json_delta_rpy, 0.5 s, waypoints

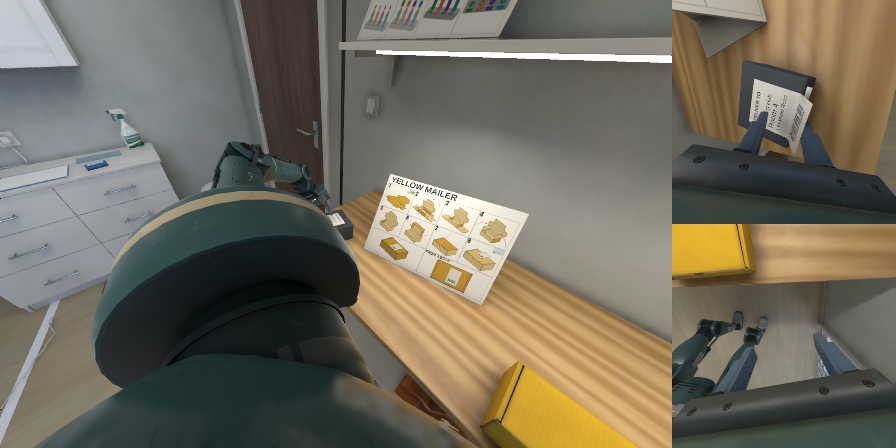R 361 -281 1027, -1 -1 -100, 43 -90 0, 80. L 327 739 887, 39 -2 -92, -92 3 -39, 44. Base. Head 65 39. Camera 66 78 1411, 34 71 -62, 90 -43 0

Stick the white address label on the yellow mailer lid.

{"right": {"position": {"x": 0.4, "y": 0.1, "z": -0.4}}, "left": {"position": {"x": -6.7, "y": 0.2, "z": 0.4}, "rotation": {"roll": -0.1, "pitch": -0.1, "yaw": 0.1}, "grip": 0.07}, "base": {"forward": 0.0, "left": -0.1, "turn_left": 0.0}, "head": {"pan": -0.1, "tilt": 0.0}}
